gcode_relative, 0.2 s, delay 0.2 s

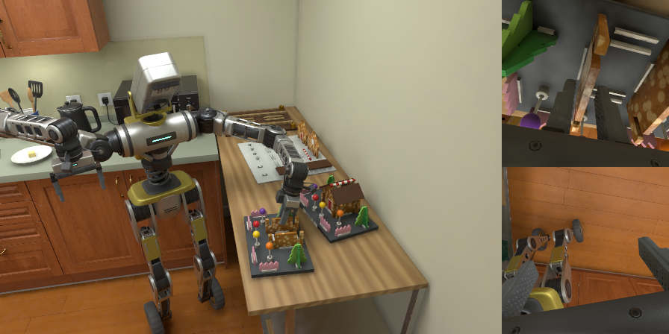R 288 -319 301, 0 0 -100, 0 -100 0, 110. L 517 283 80, -11 -22 -97, 91 -42 -1, 22. Base. Camera 1355 -323 914, -75 43 -51, 51 86 -3

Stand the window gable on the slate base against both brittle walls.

T2 G91 G1 X-16.9 Y19.6 Z22.6 A1.0 B-0.7 C0.2 S22.8
